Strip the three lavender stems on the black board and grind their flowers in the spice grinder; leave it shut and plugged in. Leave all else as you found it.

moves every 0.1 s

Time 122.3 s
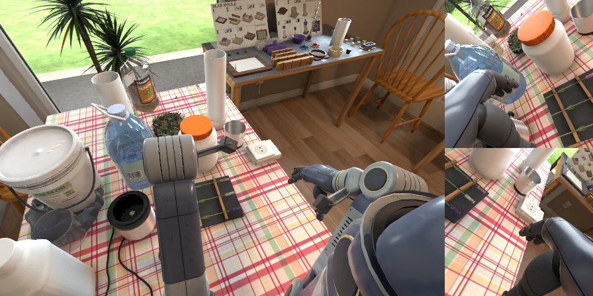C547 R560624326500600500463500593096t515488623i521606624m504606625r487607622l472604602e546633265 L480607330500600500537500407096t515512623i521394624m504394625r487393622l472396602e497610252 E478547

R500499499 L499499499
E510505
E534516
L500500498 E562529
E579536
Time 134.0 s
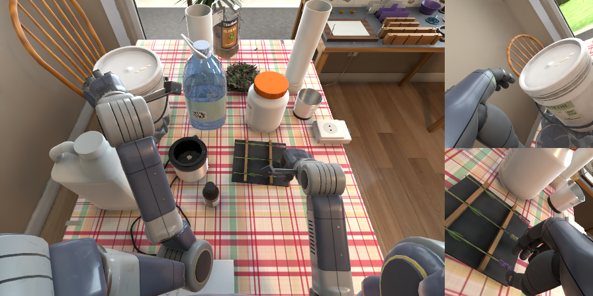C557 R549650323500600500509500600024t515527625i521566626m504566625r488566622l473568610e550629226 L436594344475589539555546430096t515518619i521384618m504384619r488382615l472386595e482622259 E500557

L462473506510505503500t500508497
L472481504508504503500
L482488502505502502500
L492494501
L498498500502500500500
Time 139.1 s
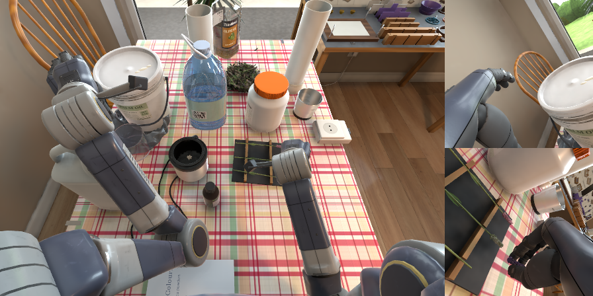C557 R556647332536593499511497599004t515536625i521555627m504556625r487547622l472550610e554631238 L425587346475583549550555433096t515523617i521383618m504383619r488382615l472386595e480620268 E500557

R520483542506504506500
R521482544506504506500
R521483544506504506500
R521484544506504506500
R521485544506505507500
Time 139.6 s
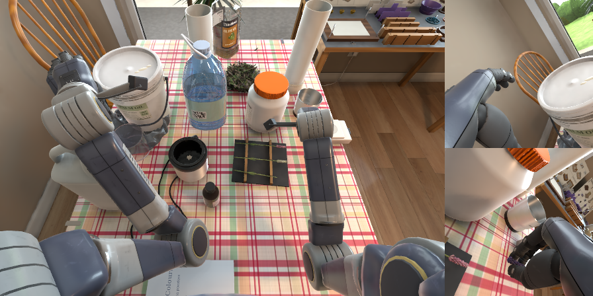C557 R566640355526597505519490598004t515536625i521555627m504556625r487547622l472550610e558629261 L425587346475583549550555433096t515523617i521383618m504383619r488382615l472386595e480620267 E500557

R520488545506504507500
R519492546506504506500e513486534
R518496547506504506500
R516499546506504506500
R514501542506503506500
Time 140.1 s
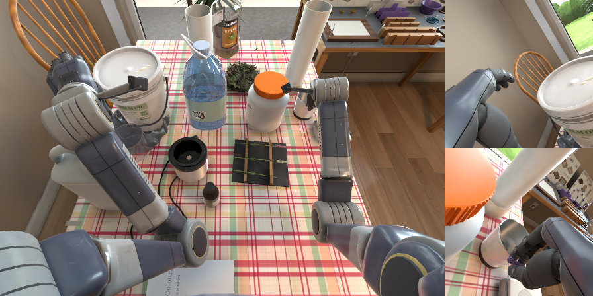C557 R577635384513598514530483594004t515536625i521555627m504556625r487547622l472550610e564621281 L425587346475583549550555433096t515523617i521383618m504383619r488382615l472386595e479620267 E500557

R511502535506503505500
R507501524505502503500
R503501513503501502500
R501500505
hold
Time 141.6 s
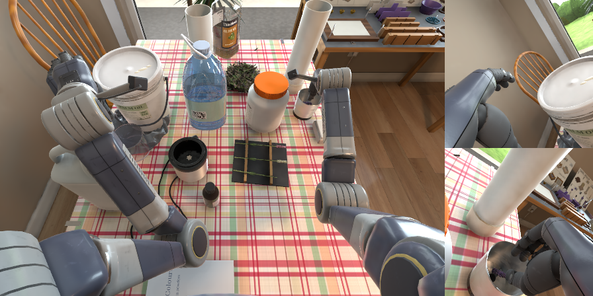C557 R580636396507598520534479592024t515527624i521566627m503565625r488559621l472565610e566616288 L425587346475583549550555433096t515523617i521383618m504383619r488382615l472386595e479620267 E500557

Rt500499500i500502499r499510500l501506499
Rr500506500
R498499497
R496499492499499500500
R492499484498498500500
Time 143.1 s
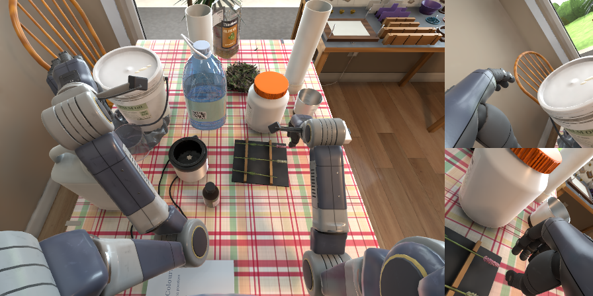C557 R556645349501600504513496599024t515527625i521566626m503566626r488566621l473569609e557631254 L425587346475583549550555433096t515523617i521383618m504383619r488382615l472386595e480620267 E500557

R482515465496496501500
R486512473497497501500
R491507483498498500500
R496504491498498500500
R499501496499499500500
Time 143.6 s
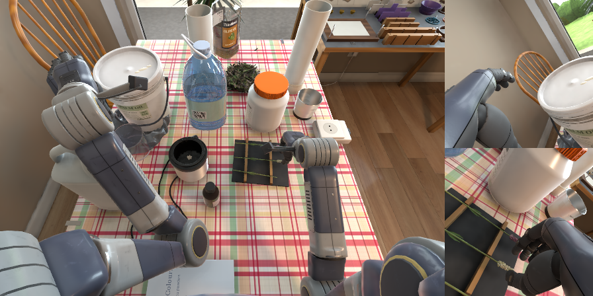C557 R551650339500600500509500600024t515527625i521566626m503566626r488566621l473569609e554631242 L425587346475583549550555433096t515523617i521383618m504383619r488382615l472386595e480620267 E500557

hold
hold
hold
hold
hold
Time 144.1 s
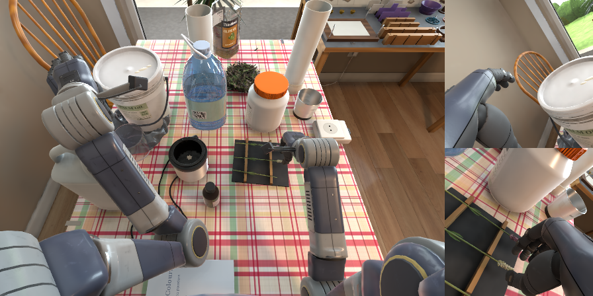C557 R551650338500600500509500600024t515527625i521566626m503566626r488566621l473569609e554631242 L425587346475583549550555433096t515523617i521383618m504383619r488382615l472386595e480620267 E500557

hold
hold
hold
hold
hold
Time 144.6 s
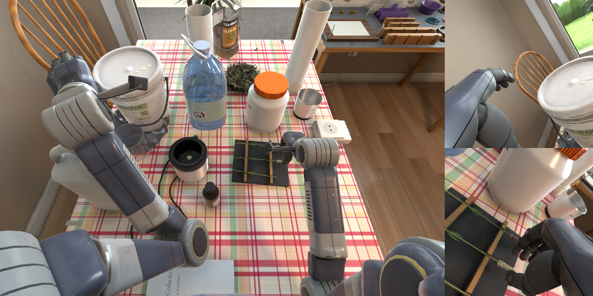C557 R551650339500600500509500600024t515527625i521566626m503566626r488566621l473569609e554631242 L425587346475583549550555433096t515523617i521383618m504383619r488382615l472386595e480620267 E500557

hold
hold
hold
hold
hold
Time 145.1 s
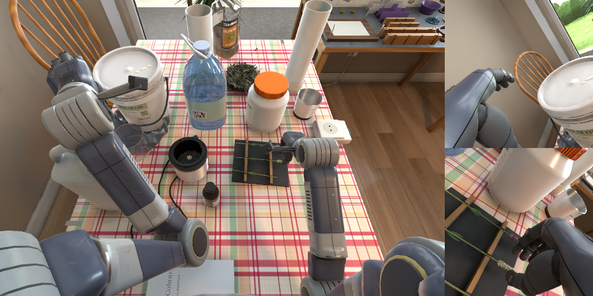C557 R551650339500600500509500600024t515527625i521566626m503566626r488566621l473569609e554631242 L425587346475583549550555433096t515523617i521383618m504383619r488382615l472386595e480620267 E500557

hold
hold
hold
hold
hold
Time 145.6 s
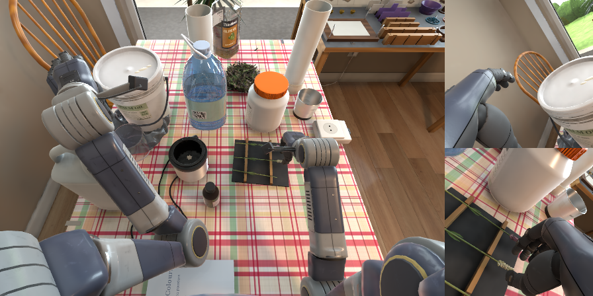C557 R551650338500600500509500600024t515527625i521566626m503566626r488566621l473569609e554631242 L425587346475583549550555433096t515523617i521383618m504383619r488382615l472386595e480620267 E500557

hold
hold
hold
hold
hold
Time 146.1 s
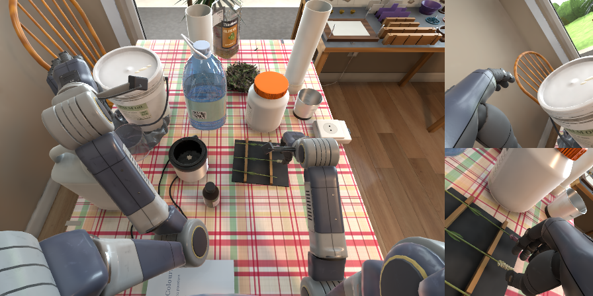C557 R551650339500600500509500600024t515527625i521566626m503566626r488566621l473569609e554631242 L425587346475583549550555433096t515523617i521383618m504383619r488382615l472386595e480620267 E500557

hold
hold
hold
hold
hold
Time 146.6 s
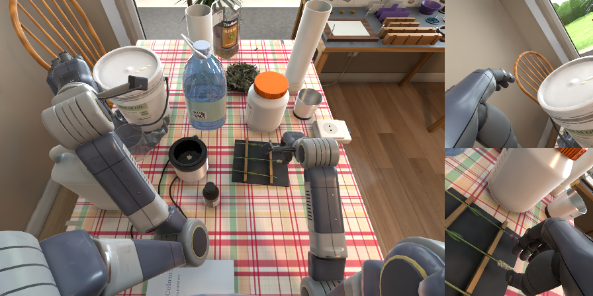C557 R551650339500600500509500600024t515527625i521566626m503566626r488566621l473569609e554631242 L425587346475583549550555433096t515523617i521383618m504383619r488382615l472386595e480620267 E500557

hold
hold
R499505499
R499511499
R500516499
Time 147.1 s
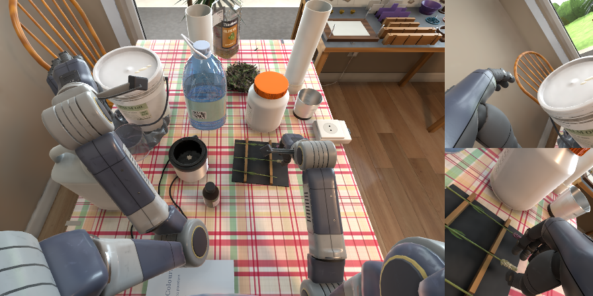C557 R550653338500600500509500600024t515527625i521566626m503566626r488566621l473569609e554631241 L425587346475583549550555433096t515523617i521383618m504383619r488382615l472386595e480620267 E500557

R500518499
R500514499
R500508499
hold
hold
Rt500505500i500494500m501495500r500496500l500496500
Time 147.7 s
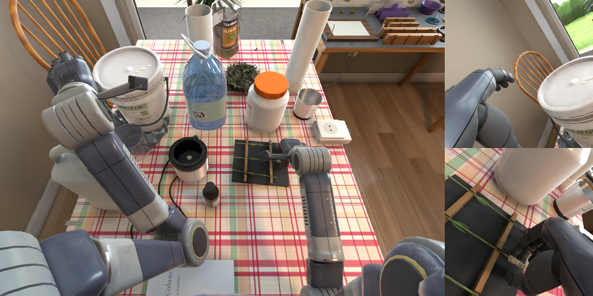C557 R550659338500600500509500600024t515527625i521566626m503566626r488566621l473569609e553631238 L425587346475583549550555433096t515523617i521383618m504383619r488382615l472386595e480620267 E500557

Rt500506500m501494500
Rt500506500i500493500m500494500r500496500l500496500
Rt500505500i500493500m500494500r500496500l500496500
Rt500505500i500493500m500494500r500496500l500496500
Rt500505500i500493500m500494500r500496500l500496500
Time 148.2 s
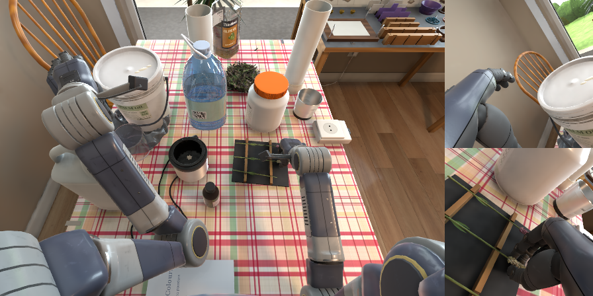C557 R550658338500600500509500600007t515535625i521557626m504556626r488560621l473562609e553631238 L425587346475583549550555433096t515523617i521383618m504383619r488382615l472386595e480620267 E500557

Rt500501499i500497499m500496499r500495500l500495500
Rt500506498i500495498m500499499r500490500l500490500
Rt501510496i500495497m500499498
Ri500498499
R500500499500500499500t502510497i500499499
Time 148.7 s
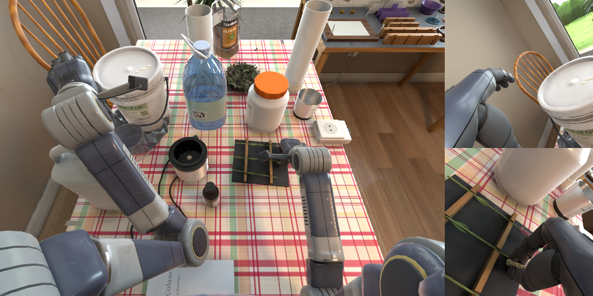C557 R550658338500600500509500600005t514534624i521552626m504555625r488549622l472551609e553631238 L425587346475583549550555433096t515523617i521383618m504383619r488382615l472386595e480620267 E500557

R499499500499500495500i500499499
R497499500499500489500
R497497500499500485500
R497497499498500483500
R496497499498500482500
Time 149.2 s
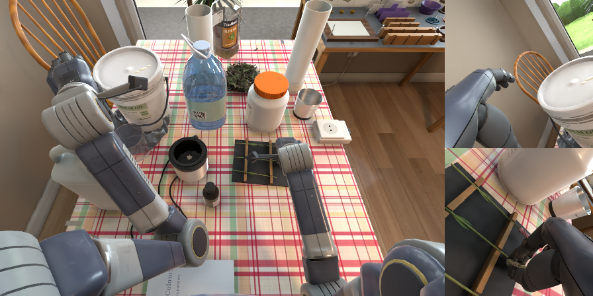C557 R550658338522598498509500600005t514534624i521552626m504555625r488549621l473551609e555631241 L425587346475583549550555433096t515523617i521383618m504383619r488382615l472386595e480620267 E500557

R496497500499500482500
R497498500499500483500
R499498499498500485500
R504498498499500491500
R508496499
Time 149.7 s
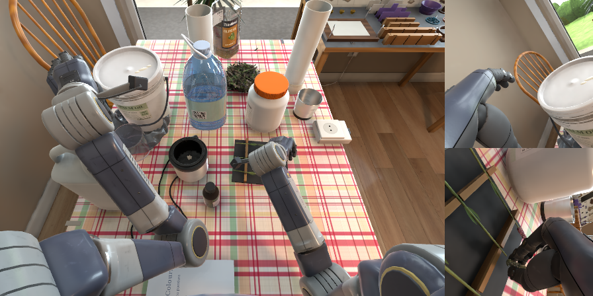C557 R551656338548588496509500600005t514534624i521552626m504555625r488549621l473551609e556631246 L425587346475583549550555432096t515523617i521383618m504383619r488382615l472386595e480620267 E500557

R509488498501500505500t503510498i500499499
R507481498501499510500
R504486499501499507500
hold
hold
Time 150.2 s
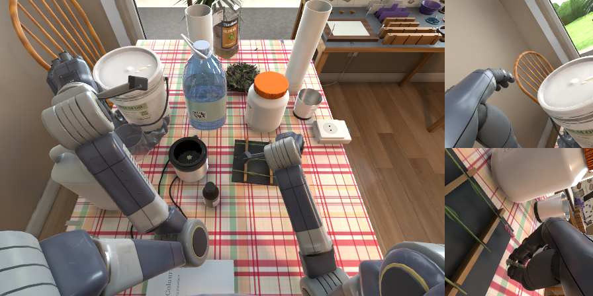C557 R554651338540592497508499600005t515535625i521552626m504555625r488549621l473551609e555631245 L425587346475583549550555433096t515523617i521383618m504383619r488382615l472386595e480620267 E500557

hold
hold
R503498503500500502500
R506495509501499503500
R512491518502497504500
R517488526503496506500t503510497i500498498m500499500
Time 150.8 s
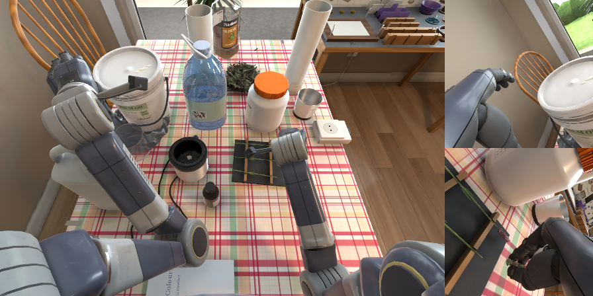C557 R556649343536593499506499600005t515535625i521553626m504555625r488549621l473551609e556631248 L425587346475583549550555433096t515523617i521383618m504383619r488382615l472386595e480620267 E500557

R521484533504495508500
R523482539504494509500
R522480542505493509500
R521480542505493509500e518490537
R520482542505493509500
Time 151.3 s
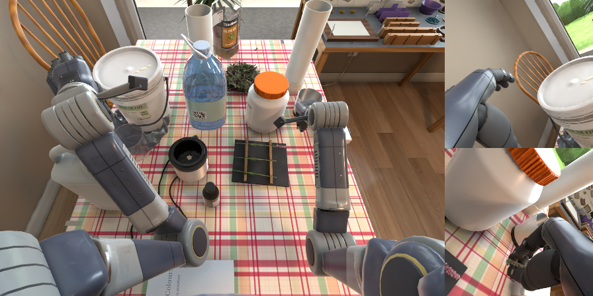C557 R567640365520598509495492600005t515535625i521552626m504556626r488549621l473551609e561628266 L425587346475583549550555432096t515523617i521383618m504383619r488382615l472386595e480620267 E500557

R520484543505494509500
R520489544505494509500
R520495544505494509500
R519499539504494508500
R516502532504495506500
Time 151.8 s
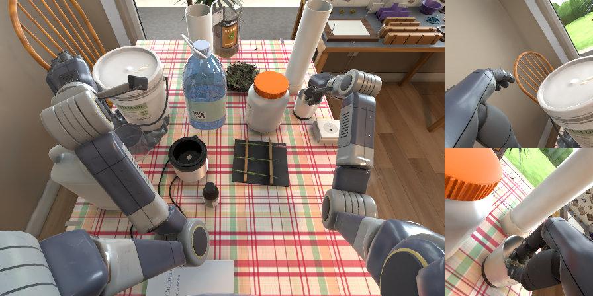C557 R578635390501598518485483597005t515535625i521552626m504556626r488549621l473551609e570617285 L425586346475583549550555433096t515523617i521383618m504383619r488382615l472386595e480620267 E500557

R510503522503497504500
R506502512502499502500
R502501505
R500499501501500500500
hold
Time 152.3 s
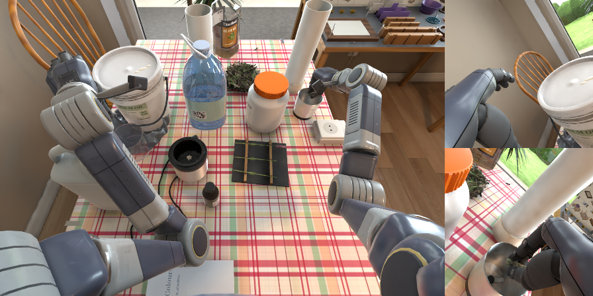C557 R581636397497598521483479596005t515535625i521552626m504556626r488549621l473551609e572613290 L425586346475583549550555433096t515523617i521383618m504383619r488382615l472386595e480620267 E500557

R499500498
Rt503507498i500501500
Rt501502499i500499500m500499500
Rt500499500i500501500m500501500r500501500l500501500
Rt500498500i500502500m500503500r500503500l500502500
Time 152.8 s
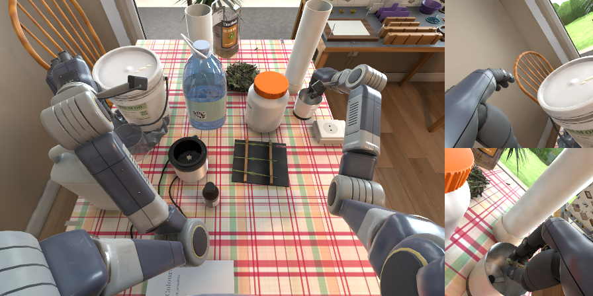C557 R581636397497598521484479596006t515533625i521553626m504556626r488549621l473551609e572613289 L425586346475583549550555433096t515523617i521383618m504383619r488382615l472386595e480620267 E500557

Rt500497500i500504501m500504500r500504500l500504500
Rt500497500i500509502m500505500r500505500l500505500
Rt500492499i500518499m500508500r500512500l500513500
Rt500495500i500511499r500510500l500512500
Rt500499500i500509499r500510500
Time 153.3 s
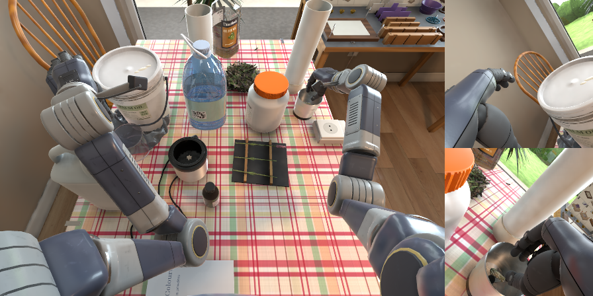C557 R581636397497598521483479596025t515526624i521565626m504565626r488561621l472564609e572613289 L425586346475583549550555433096t515523617i521383618m504383619r488382615l472386595e480620267 E500557

Ri500501499l500504500
Ri500499499
R497498495499500500500
R494498488498501500500
R490498479498503500500l500501500
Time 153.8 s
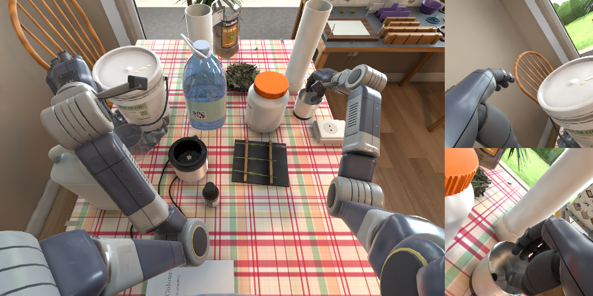C557 R580636395497598519484480597024t515527625i521566625m504566626r488566621l472568609e572614288 L425586346475583549550555432096t515523617i521383618m504383619r488382615l472386595e480620267 E500557

R485498470496504500500
R480500463495505501500
R476504459494506501500
R472509459494506500500
R470514461494506500500
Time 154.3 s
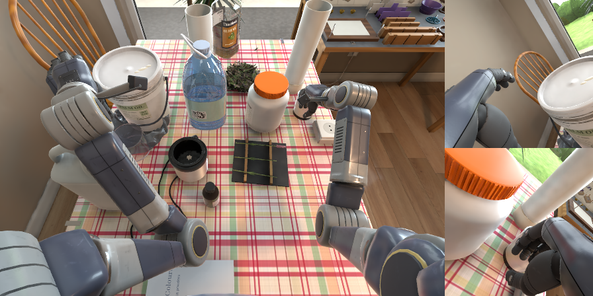C557 R569637375498599511494488599024t515527625i521566625m504566626r488566621l472568609e565624274 L425586346475583549550555433096t515523617i521383618m504383619r488382615l472386595e480620267 E500557

R470518462494507500500
R470520464494507500500
R473519469494506499500
R478516474496505499500
R485511482497504499500
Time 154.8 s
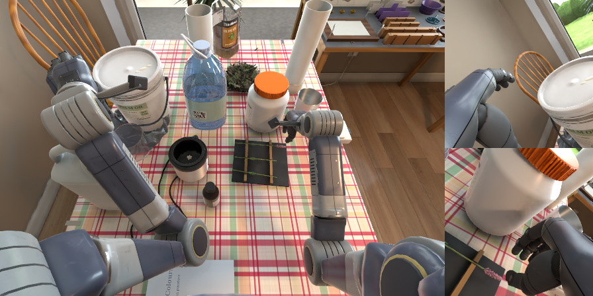C557 R554648356499600502507498600024t515527625i521566625m504566626r488566621l472568609e558630259 L425586346475583549550555433096t515523617i521383618m504383619r488382615l472386595e480620268 E500557

R491506489
R495502494499501500500
hold
hold
hold
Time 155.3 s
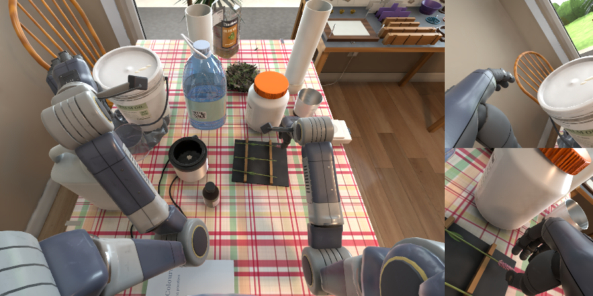C557 R552649353500600500509500600024t515527625i521566625m504566626r488566621l472568609e557630256 L425587346475583549550555433096t515523617i521383618m504383619r488382615l472386595e480620268 E500557

hold
hold
hold
hold
hold
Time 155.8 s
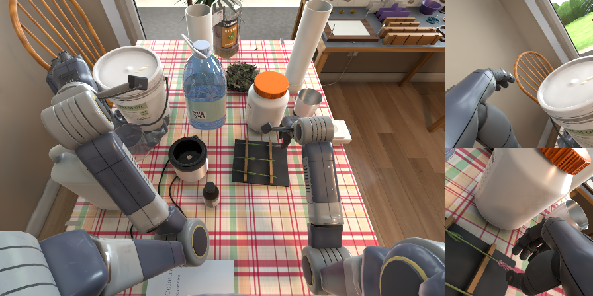C557 R552649353500600500509500600024t515527625i521566625m504566626r488566621l472568609e557630257 L425587346475583549550555433096t515523617i521383618m504383619r488382615l472386595e480620267 E500557

hold
hold
R500500499
hold
hold
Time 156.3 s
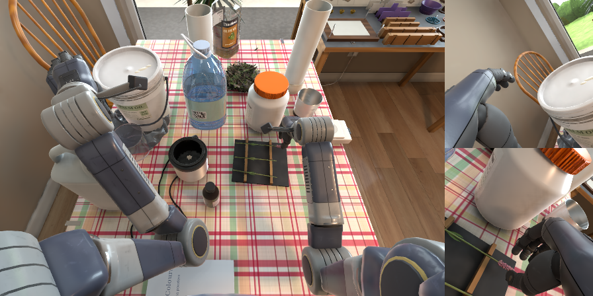C557 R552649353500600500509500600024t515527625i521566625m504566626r488566621l472568609e557630256 L425587346475583549550555433096t515523617i521383618m504383619r488382615l472386595e480620267 E500557

hold
hold
hold
hold
hold
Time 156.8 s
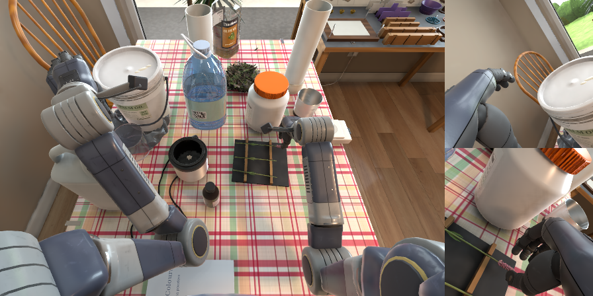C557 R552649353500600500509500600024t515527625i521566625m504566626r488566621l472568609e557630256 L425587346475583549550555433096t515523617i521383618m504383619r488382615l472386595e480620267 E500557

hold
hold
hold
hold
hold
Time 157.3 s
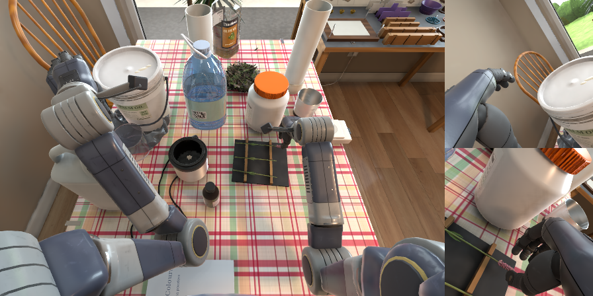C557 R552649353500600500509500600024t515527625i521566625m504566626r488566621l472568609e557630256 L425587346475583549550555433096t515523617i521383618m504383619r488382615l472386595e480620267 E500557

R500504500
R500510499
R500516499
R500519499
R500514499
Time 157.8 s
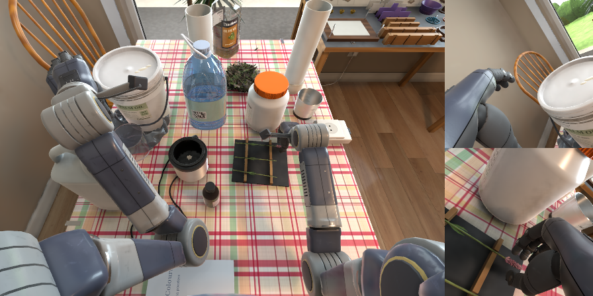C557 R552657353500600500509500600024t515527625i521566625m504566626r488566621l472568609e557631254 L425587346475583549550555433096t515523617i521383618m504383619r488382615l472386595e480620268 E500557

R500508499
hold
hold
hold
Rt500507500i500495500m500494500r500496500l500495500
hold
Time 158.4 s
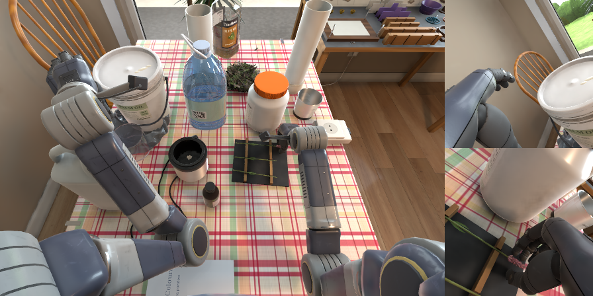C557 R552658353500600500509500600018t515531625i521563625m504563626r488564621l472566609e556631253 L425587346475583549550555433096t515523617i521383618m504383619r488382615l472386595e480620268 E500557

Rt500506500i500495500m500494500r500496500l500495500
Rt500506499i500495500m500494499r500496500l500496500
Rt500506500i500495500m500494500r500496500l500496500
Rt500505500i500495500m500494500r500496500l500496500
Rt500499500i500494500m500500499r500496500l500496500
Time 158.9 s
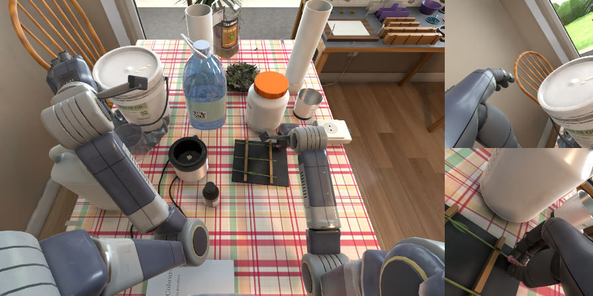C557 R552658353500600500509500600005t515536625i521557626m504556626r488558621l472559609e556631253 L425587346475583549550555433096t515523617i521383618m504383619r488382615l472386595e480620268 E500557

Rt500505498i500498499m500498499r500492500l500493500
Rt501510496i500497498m500498498
hold
Ri499496499m501497499
Rt501507498i499495498m501496499
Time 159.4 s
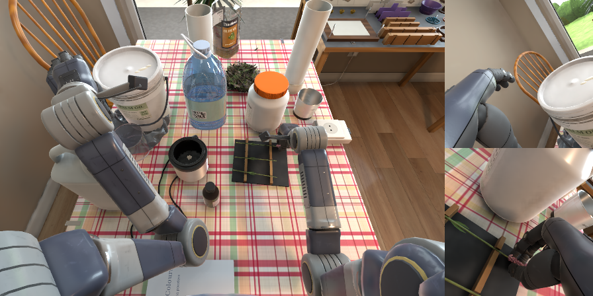C557 R552658353500600500509500600004t515538624i521558626m504557626r488550621l472553609e556631253 L425587346475583549550555433096t515523617i521383618m504383619r488382615l472386595e480620268 E500557

R499499499500500497500
R498499500499500491500
R497498500499500487500
R496497499499500484500
R496497499498500482500
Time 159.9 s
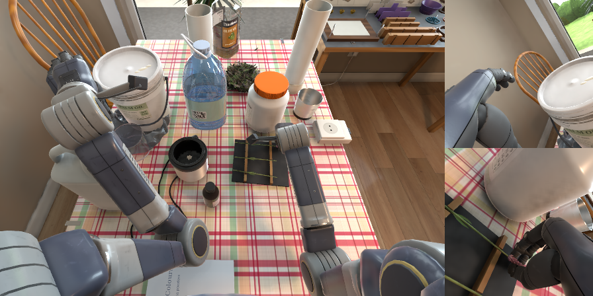C557 R552658353518598499509500600004t515538624i521557625m504556626r488550621l472553609e556630255 L425587346475583549550555433096t515523617i521383618m504383619r488382615l472386595e480620267 E500557

R496497500498500482500
R497498500498500482500
R498498500498500483500
R501497499499500488500
R506497498
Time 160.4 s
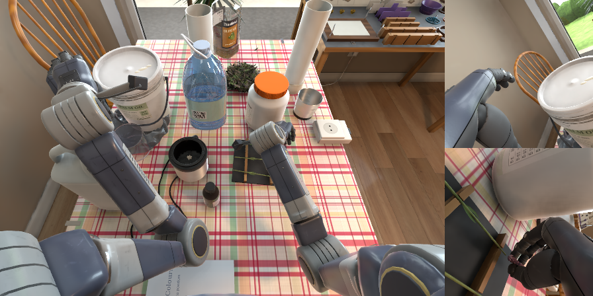C557 R552656353548588496509500600004t515538624i521557625m504556626r488550621l472553609e556630260 L425587346475583549550555432096t515523617i521383618m504383619r488382615l472386595e480620267 E500557

R509492498500499502500
R509483498501499508500
R506483499501500509500
R502491499
Rt499508498
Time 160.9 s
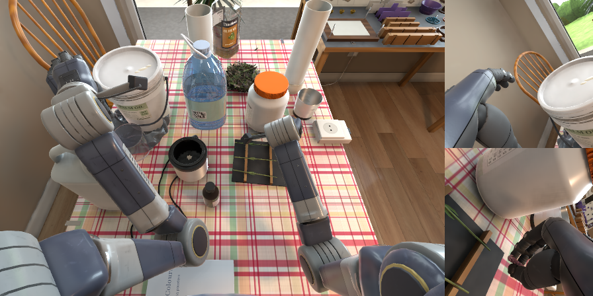C557 R555651353539592497509500600004t515538624i521557625m504556626r488550621l472553609e556630259 L425586346475583549550555433096t515523617i521383618m504383619r488382615l472386595e480620268 E500557

hold
hold
R502497502500499501500
R505493505500498502500
R510486510500496503500
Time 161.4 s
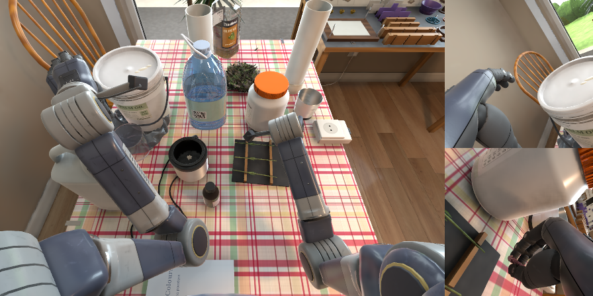C557 R556649355538593497506500600004t515538625i521557625m504556626r488550621l472553609e557629261 L425587346475583549550555433096t515523617i521383618m504383619r488382615l472386595e480620268 E500557

R515479515500494505500
R520473521500492507500
R523470525500490508500
R525472527500489508500
R525476528499489509500
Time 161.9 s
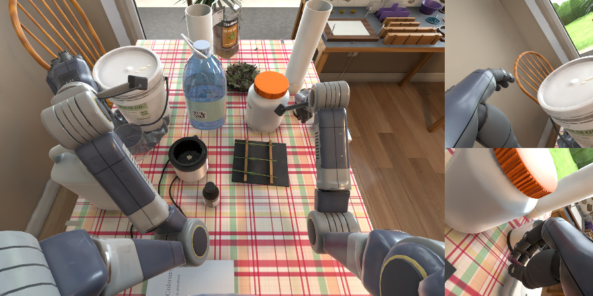C557 R568634369525597502488501599004t515538625i521557625m504556626r488550621l472553609e562625274 L425587346475583549550555433096t515523617i521383618m504383619r488382615l472386595e480620267 E500557

R525483530498489509500
R524490533498489509500
R521498537498488510500
R517504539498488510500
R513507535499489508500
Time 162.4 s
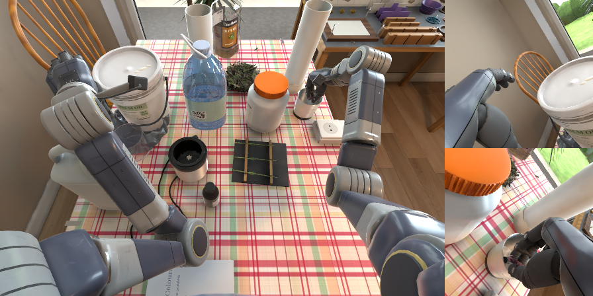C557 R578632387508600500468502595004t515538625i521557625m504556626r488550621l472553609e571610294 L425586346475583549550555433096t515523617i521383618m504383619r488382615l472386595e480620267 E500557

R509507529500491507500
R505505520501494505500
R503502512501497502500
R501501504
R499500500
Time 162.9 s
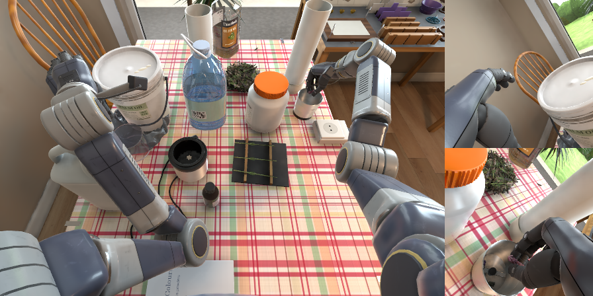C557 R581634397500600500458500591004t515538625i521557625m504556626r488550621l472553609e574599302 L425586345475583549550555433096t515523617i521383618m504383619r488382615l472386595e480620267 E500557

R498500499500500500500
R499500499
hold
Rt501507498i500496499m500496498
Rt500502500i501504502m500499499r500499500
Rt500485502i501515503m500508501r501492492l503496498
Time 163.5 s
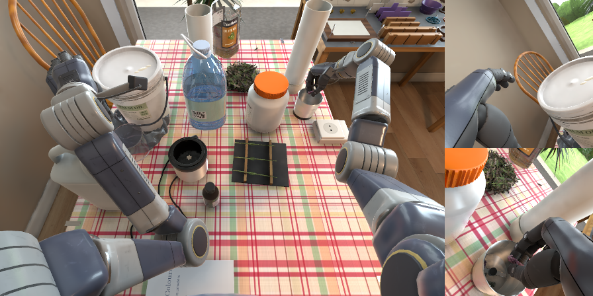C557 R581635397500600500458500591005t515538625i521558626m504556626r488550621l472553609e574599302 L425586346475583549550555433096t515523617i521383618m504383619r488382615l472386595e480620267 E500557

Rt499469502i502534502m500530503r503483472l509486486
Rt501460500i502540498m502543501r503489455l509483466
Rt500464496m502539497r501499459l504492458
Ri501515496r499505479
Rt500490497i500506498m501509498r499503494
